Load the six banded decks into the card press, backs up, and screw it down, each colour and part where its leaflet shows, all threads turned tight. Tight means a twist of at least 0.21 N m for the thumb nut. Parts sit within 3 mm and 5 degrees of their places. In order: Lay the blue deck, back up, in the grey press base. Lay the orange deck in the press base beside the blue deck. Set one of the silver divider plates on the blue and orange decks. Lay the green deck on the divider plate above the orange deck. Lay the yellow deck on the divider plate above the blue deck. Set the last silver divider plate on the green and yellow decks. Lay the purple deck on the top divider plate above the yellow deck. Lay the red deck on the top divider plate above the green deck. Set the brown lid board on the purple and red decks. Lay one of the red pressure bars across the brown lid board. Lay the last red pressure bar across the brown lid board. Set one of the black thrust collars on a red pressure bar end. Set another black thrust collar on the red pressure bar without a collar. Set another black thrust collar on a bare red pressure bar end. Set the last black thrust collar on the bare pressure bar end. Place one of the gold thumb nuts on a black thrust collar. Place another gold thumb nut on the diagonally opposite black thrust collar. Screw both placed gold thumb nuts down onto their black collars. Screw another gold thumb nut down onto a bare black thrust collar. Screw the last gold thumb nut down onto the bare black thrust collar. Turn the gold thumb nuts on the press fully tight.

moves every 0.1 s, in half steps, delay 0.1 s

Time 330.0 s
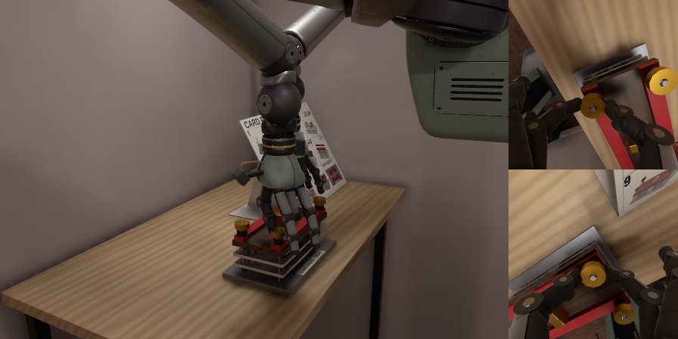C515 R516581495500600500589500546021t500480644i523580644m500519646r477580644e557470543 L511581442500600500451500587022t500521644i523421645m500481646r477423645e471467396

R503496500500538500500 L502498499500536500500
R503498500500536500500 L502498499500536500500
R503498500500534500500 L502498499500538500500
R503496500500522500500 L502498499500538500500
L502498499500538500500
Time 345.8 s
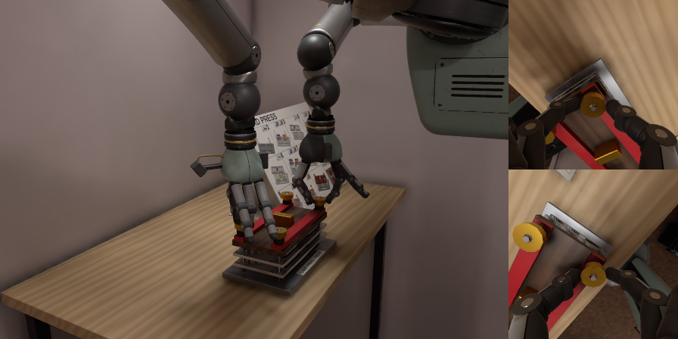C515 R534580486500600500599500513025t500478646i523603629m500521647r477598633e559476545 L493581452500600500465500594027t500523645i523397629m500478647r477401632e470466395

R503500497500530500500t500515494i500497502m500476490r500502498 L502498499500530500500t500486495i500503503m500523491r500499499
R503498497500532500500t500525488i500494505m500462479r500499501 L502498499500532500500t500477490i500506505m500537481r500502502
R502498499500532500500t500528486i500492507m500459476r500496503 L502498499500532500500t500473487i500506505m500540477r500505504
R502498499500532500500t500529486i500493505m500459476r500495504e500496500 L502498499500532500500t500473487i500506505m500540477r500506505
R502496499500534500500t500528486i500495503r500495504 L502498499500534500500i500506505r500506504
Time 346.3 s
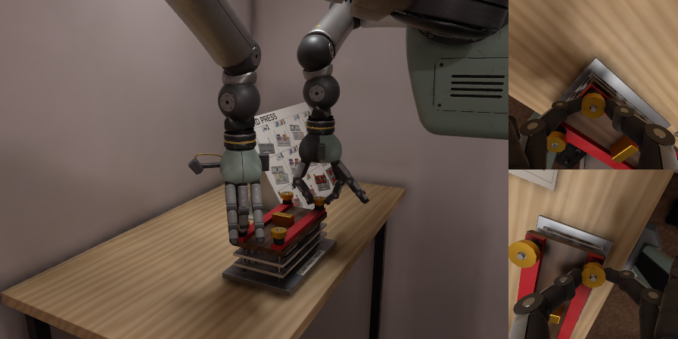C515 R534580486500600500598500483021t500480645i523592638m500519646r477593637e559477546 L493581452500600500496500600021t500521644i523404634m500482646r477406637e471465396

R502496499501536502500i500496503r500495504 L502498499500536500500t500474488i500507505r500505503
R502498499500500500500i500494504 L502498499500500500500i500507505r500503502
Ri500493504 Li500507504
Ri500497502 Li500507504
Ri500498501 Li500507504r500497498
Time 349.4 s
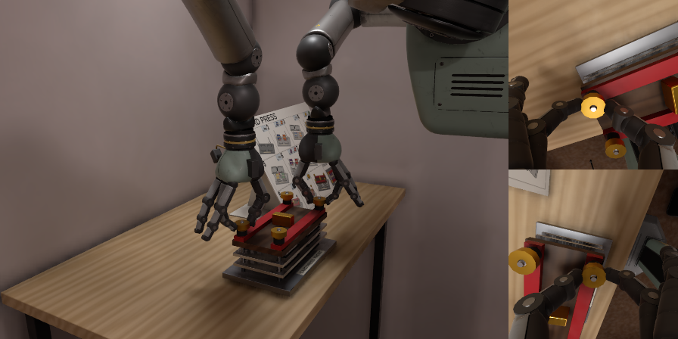C515 R534580486501600500598499478021t500480644i523582644m500519646r477587641e559477546 L493581452501600500584500555021t500521644i523420644m500481646r477413641e474458400

hold
R502498499501506502500
hold
hold
R502500499t500522490i500499500m500467484r500501499 L503500497t500480492i500501500m500531485r500499499
Rt500508497m500488496r500501500 Lt500493498m500512497
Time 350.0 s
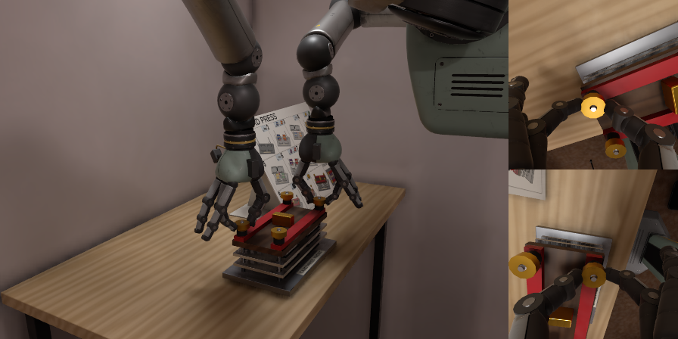C515 R534581486500600500596500474021t500480644i523582644m500519646r477587641e559477546 L493581452501600500584500555022t500521644i523420645m500481646r477413641e474458400

Rt500499500i500501500m500500501 Lt500501500i500499500m500500501r500499500
Ri500501500m500501500r500501499 Li500499500m500499500r500498499
R502498499500502500500t500499500 Lt500501500
Rm500500499r500499501 L500500497t500501500m500500499
R502496499t500498500m500502500r500498502 L500496497t500503500m500499499
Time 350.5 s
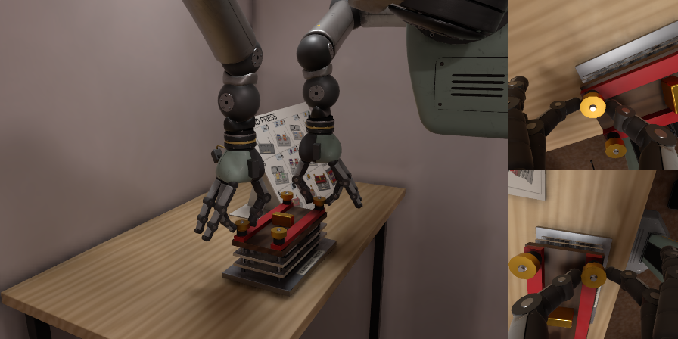C515 R534580486500600500596500473026t500477645i523582644m500522647r477587641e559477546 L493581452501600500584500554026t500523644i523419644m500479646r477413641e474458399

R503492497t500493500i500507496m500506500r500505497 L502490499t500508500i500493496m500493500r500495497
R503474497t500488500i500513491m500510500r500509494 L502472499t500513500i500488493m500488500r500493495
R500452497t500487500i500514490m500511500r500511492 L502452499t500514500i500487492m500487500r500489491
R500430497t500487500i500513491m500512500r500506495e509436495 L502430499t500513500i500488492m500488500r500491493
R502416499i500509493r500504497e515414493 L503416497t500507500i500491493
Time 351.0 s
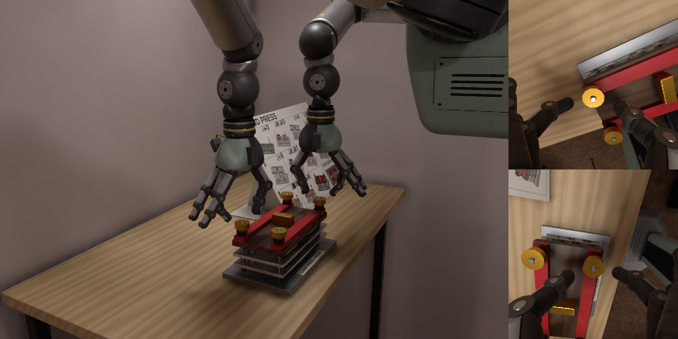C515 R534568486500600500596500472053t500464645i523597633m500535647r477594636e561469546 L493569452501600500584499554056t500538644i523405636m500464646r477406636e475451396

R503412497i500506495r500504497e522424495 L502412496t500504501i500492493
R503418497i500504497r500505496e526430493 L502418496
R502434499e524434488 L502434499i500497498r500496497
R502454499r500504496e518454490 L502454499
R499476498 L502476499i500496497r500496497
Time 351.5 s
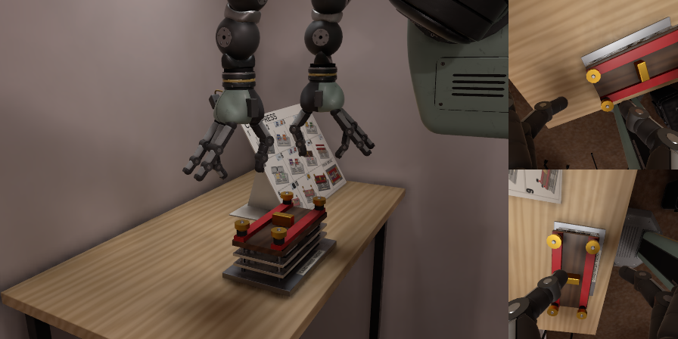C515 R534551486500600500596500473060t500460645i523603629m500538647r477598633e567450544 L493552452501600500584499554061t500541645i523401633m500462646r477403634e479439389

Rr500504496 L502492499i500496496r500496496
Rr500502498 Lr500496496
Li500497497
R503498497 Lr500498498
hold
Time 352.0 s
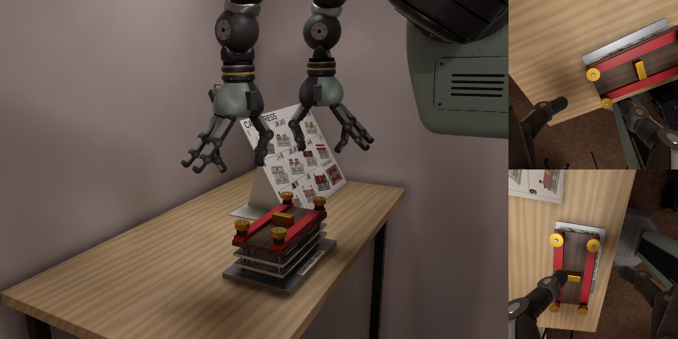C515 R534550486500600500596500473060t500460645i523603629m500538647r477596635e568449544 L493551452501600500584499554061t500541645i523400632m500462646r477402633e479438389

hold
Lr500498498
hold
Lr500497497
hold
Lr500495496
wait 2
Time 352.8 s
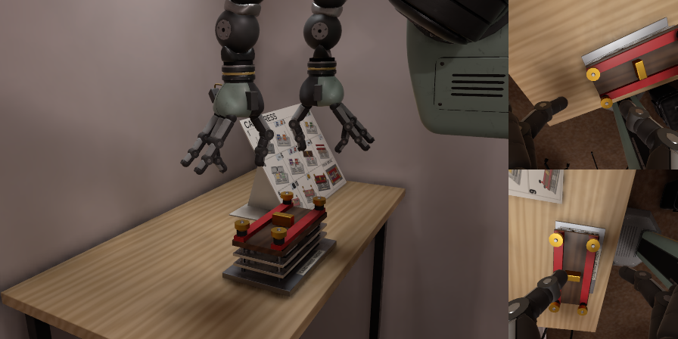C515 R534550486500600500596500473060t500460645i523603629m500538647r477596635e568449544 L493551452501600500584499554061t500541645i523400631m500462646r477403634e479438389

Lr500496496
Lr500496497
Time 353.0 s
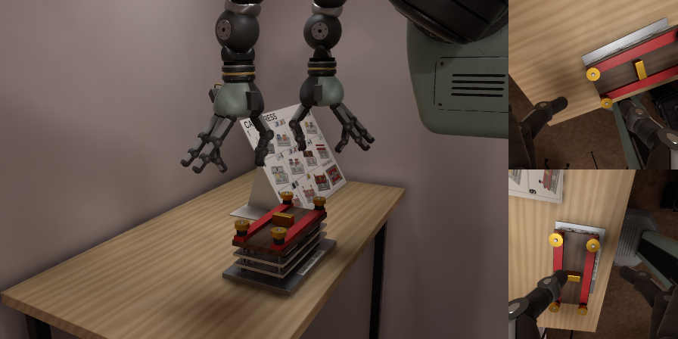C515 R534550486500600500596500473060t500460645i523603629m500538647r477596635e568449544 L493551452501600500584499554061t500541645i523400631m500462646r477401632e479438389

hold
Lr500496496
Lr500498498
done
